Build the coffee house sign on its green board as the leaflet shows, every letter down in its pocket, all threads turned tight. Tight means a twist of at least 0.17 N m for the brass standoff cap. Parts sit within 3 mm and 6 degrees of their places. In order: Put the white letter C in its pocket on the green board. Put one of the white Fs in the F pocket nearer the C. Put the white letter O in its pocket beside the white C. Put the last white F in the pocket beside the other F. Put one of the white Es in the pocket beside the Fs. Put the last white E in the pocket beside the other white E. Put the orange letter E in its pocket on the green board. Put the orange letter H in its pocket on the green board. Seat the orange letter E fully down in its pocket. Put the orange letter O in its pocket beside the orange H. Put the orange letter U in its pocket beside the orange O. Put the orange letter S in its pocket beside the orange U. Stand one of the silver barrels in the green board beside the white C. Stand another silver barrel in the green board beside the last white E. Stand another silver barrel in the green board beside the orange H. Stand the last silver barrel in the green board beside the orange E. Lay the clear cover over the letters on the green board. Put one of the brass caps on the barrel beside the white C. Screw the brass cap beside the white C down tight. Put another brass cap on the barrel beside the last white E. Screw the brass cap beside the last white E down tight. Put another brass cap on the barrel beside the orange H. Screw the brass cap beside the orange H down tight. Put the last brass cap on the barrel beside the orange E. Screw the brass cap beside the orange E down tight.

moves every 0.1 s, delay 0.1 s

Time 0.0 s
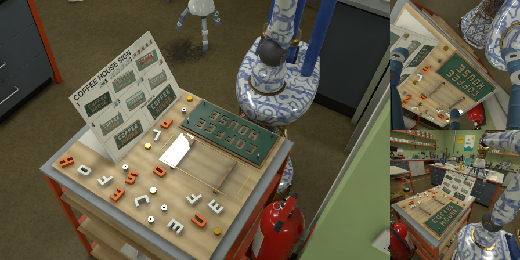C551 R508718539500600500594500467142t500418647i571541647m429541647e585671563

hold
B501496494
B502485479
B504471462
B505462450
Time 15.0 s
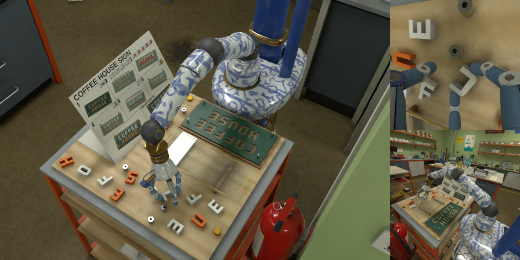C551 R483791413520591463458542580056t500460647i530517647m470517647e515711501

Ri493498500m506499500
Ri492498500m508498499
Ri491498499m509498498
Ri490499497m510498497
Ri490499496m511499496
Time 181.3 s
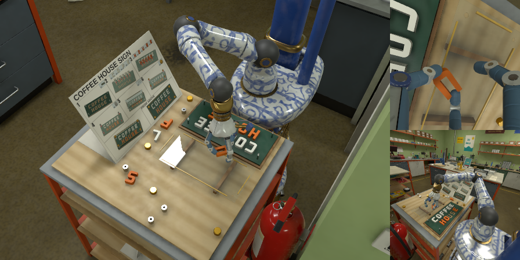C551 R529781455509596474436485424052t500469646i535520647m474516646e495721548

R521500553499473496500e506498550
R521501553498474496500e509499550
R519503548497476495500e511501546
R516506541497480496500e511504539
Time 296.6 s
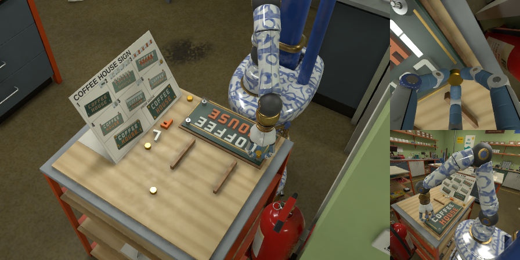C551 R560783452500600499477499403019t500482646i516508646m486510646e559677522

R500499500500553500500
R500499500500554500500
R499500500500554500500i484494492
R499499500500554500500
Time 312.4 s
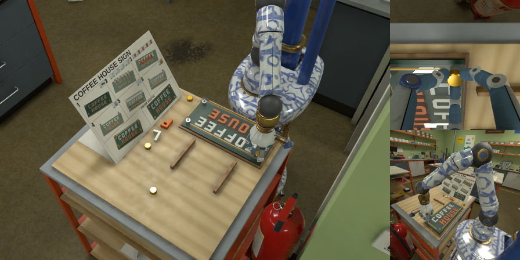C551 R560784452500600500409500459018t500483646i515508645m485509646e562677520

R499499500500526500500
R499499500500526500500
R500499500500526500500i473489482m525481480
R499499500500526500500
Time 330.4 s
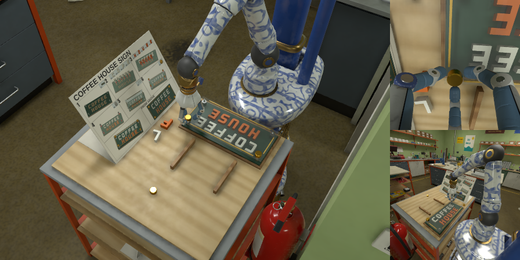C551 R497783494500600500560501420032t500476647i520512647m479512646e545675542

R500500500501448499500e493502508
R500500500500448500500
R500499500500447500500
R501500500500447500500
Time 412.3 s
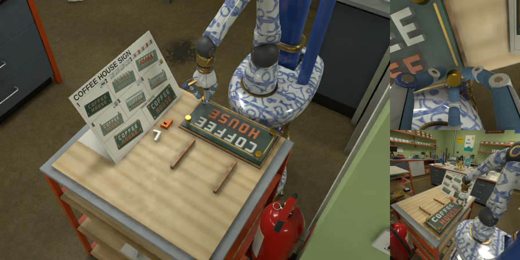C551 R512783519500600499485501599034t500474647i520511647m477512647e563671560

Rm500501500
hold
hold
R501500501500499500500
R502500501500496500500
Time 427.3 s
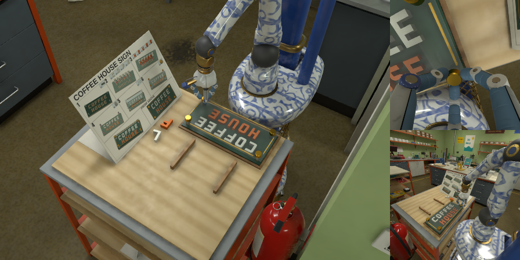C551 R513783519500600498487502599022t500480647i516509646m483508647e566670556

R500500500500452501500t500498499i503501499m498502499
R500500500499448501500t500497499i503501500m497502500e497502507
R500500500499448501500
R500500500499448501500i502501500
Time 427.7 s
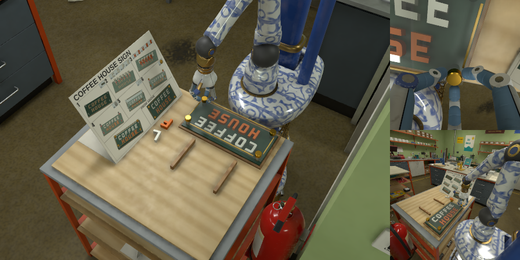C551 R513783519500600498428501570027t500477646i518510646m481510646e565671558

R500500500500448501500i501501500m499501500e493501511
R500499500500448501500
R500499500499448501500
R500500500499448501500m500501500e485506522
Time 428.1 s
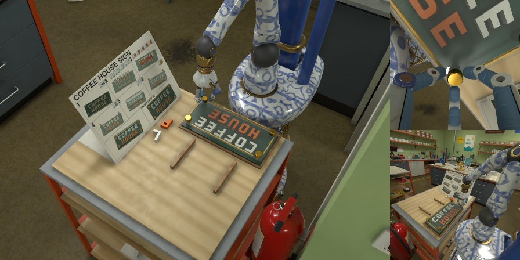C551 R513783519500600498400500498031t500476646i520511646m480511646e562671563

R500500500500448501500i501501501
R500500500500448501500e479511528
R501500499499448501500
R500500500499448501500
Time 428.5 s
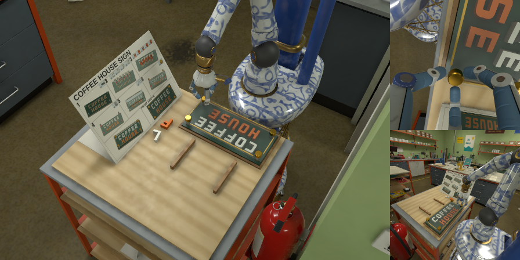C551 R513783519501600498432499427032t500476646i521512647m480512646e554675574

R500500500500448501500e474519528
R500499499500448501500
R500499499499448501500
R500500500499448502500
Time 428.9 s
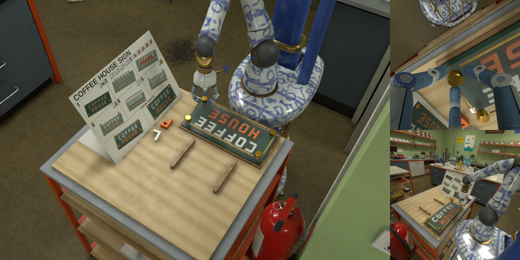C551 R513783519501600498504498400032t500476646i521512647m480512646e543683586

R500500500499448502500e475527521
R501500499500448501500
R500500500500448501500
R500500500499448502500e477529514
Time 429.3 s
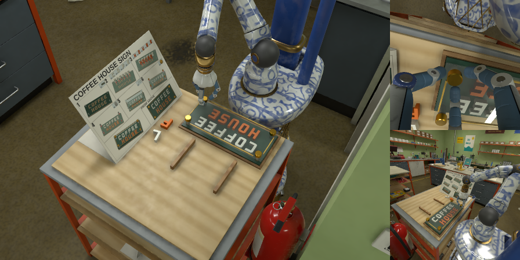C551 R513783519502600498574498432032t500476646i521512647m480512646e532695595

R500500500499448502500
R500500500500449501500
R500500499500450501500e479529506
R500500500499457501500
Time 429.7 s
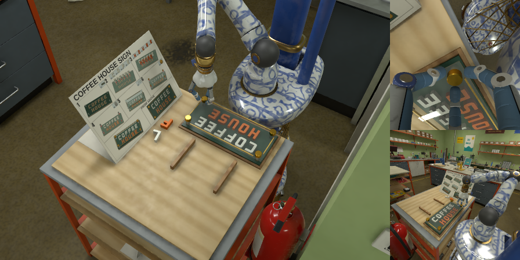C551 R513783519501600498600499505032t500476646i521512647m480512646e522707600

R500500500500467501500
R500499500500481501500
hold
R500500500
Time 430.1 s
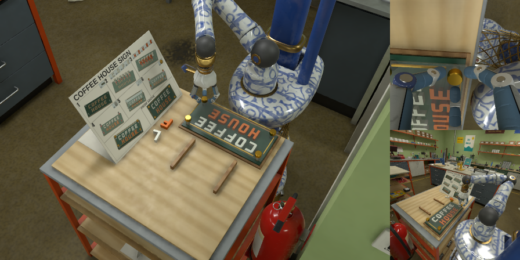C551 R513783519501600499585500552032t500476646i521512647m480512646e517715601

hold
hold
hold
R500500500500501500500t500504501i495497500m503498501
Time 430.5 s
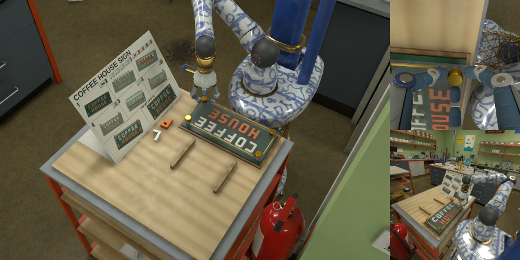C551 R513783519501600498585500552032t500476646i521512647m480512646e517715601

R500500500500502500500
R500500501500503500500t500504500i495497500m504497500
R500500501500504500500t500506500i495497500m505497500
R501500500500512500500t500506500i499499500m505497500
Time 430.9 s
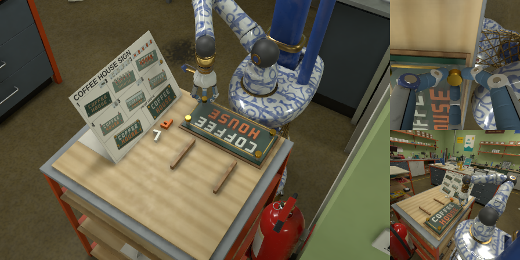C551 R513783519501600498587500549023t500480647i517510647m483510647e517715601

R501500500501523499500t500504498i494496497m506497497e506489497
R501500500501537499500t500512493i482490490m517490490
R500500500501548499500t500521487i472486481m525485482
R500500500501552499500t500523487i470485479m527483480e519472492
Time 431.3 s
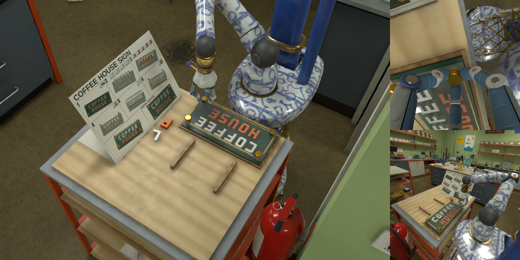C551 R513784519501600499600499508019t500482646i515508647m485509647e521709600

R500499500500552499500
R500499500500553499500i472485480
R500499500501553499500e523472485
R500499500501553498500
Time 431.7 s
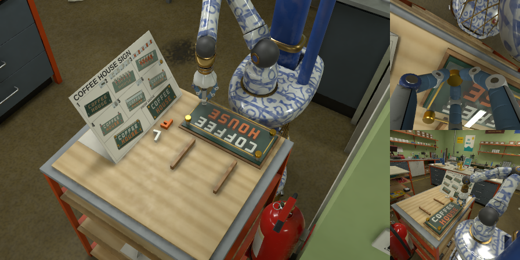C551 R513784519501600499576498435018t500483646i515508646m486509646e530697596

R500499501500553499500
R500499501501552499500e525475479
R500499501501553499500
R500500501501553499500i472485480m526482480
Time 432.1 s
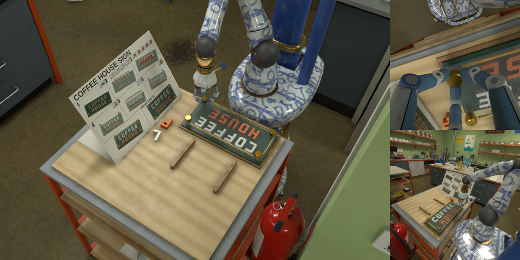C551 R513784519501600499506499400018t500483646i515508646m486510646e541685587

R500500501501552499500e524481474
R500499501500552498500
R500499501500553499500
R500500501501553499500
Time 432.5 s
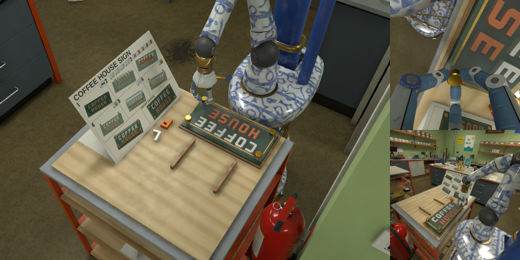C551 R513784519501600498433499426018t500483646i515508646m486509646e552676576

R500500501501553498500e518490473
R500499502501552498500i471486480m525481481
R500499502501552499500
R500499501501552499500
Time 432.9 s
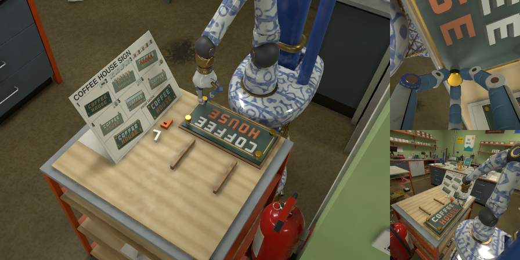C551 R513784519501600498400501497018t500482646i515508646m486509646e561672563

R500499501501552499500
R500499501501552499500
R500499501500551499500
R500499501500542499500
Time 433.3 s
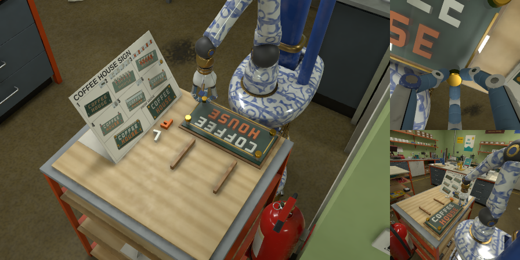C551 R513784519501600498428502569018t500482646i514508646m485508646e565671556

R500499501500532499500
R501499501500527499500
R501499501501525499500
R500499500501526500500
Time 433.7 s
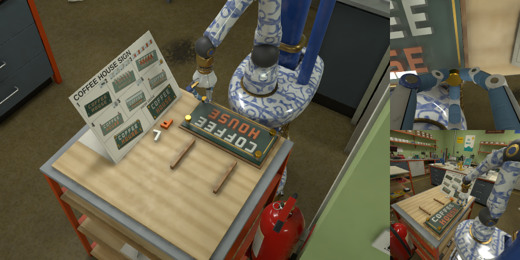C551 R513784519501600498469502595018t500482646i514508646m485508646e566670555

R500499500500524500500
R500499501500515500500
hold
R500499500
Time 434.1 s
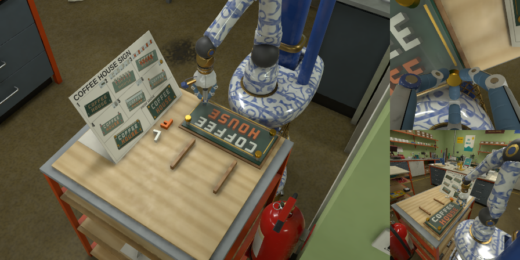C551 R513784519500600499497501600018t500482646i514508646m485508646e566670555

hold
Rt500518491i478490487m520487487
R500499500500499500500t500506497i492496496m507495496
R500499500500496500500t500499500i501500500m499500500
R500499500500488500500t500499500i501500500m499500500e498500504
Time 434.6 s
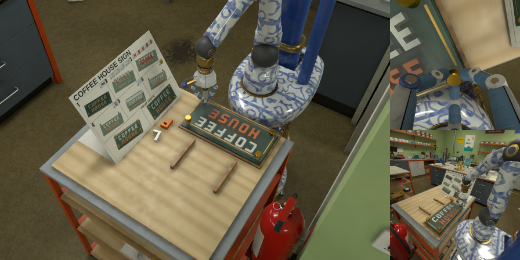C551 R513784519500600499495501600020t500481646i514508646m484508646e566670555

R500500500499478500500t500499500i501501500m499501500
R500500500499466500500t500498500i501501500m499501500
R500500500500457500500t500496499i503501499m498502499
R500500500500454501500i503501499
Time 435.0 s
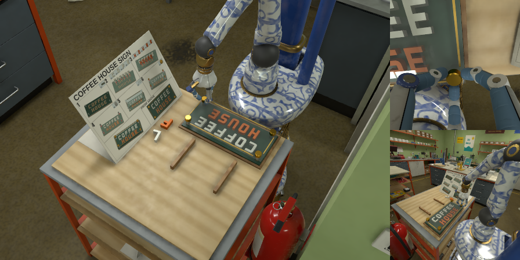C551 R513784519501600498456502590025t500478647i516510647m482509647e565670556

R500500500500453501500t500499500i503501500e497501508
R501500501499453501500i503502500m498501500
R500500500499454500500m499501501
R500499500500460500500i501501500
